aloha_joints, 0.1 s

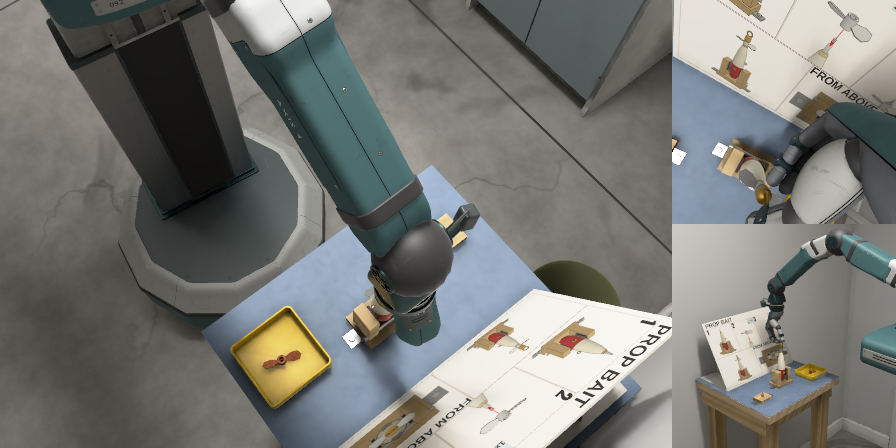R joints -8 58 71 50 15, 626 107 186, -60 6 -80, 79 -8 -60, 21, tips 16 8 125, 20 43 118, 5 45 116. Torso joints 869. Camera 821 -71 1022, -35 18 -92, 50 87 -2
[-0.147, 1.018, 1.247, 0.879, 0.253, 0.22, 0.016, 0.008, 0.125, 0.020, 0.043, 0.118, 0.005, 0.045, 0.116, 0.869]

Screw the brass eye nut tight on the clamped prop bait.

[-0.192, 1.037, 1.208, 0.899, -0.218, 0.22, 0.016, 0.008, 0.125, 0.020, 0.043, 0.118, 0.005, 0.045, 0.116, 0.869]
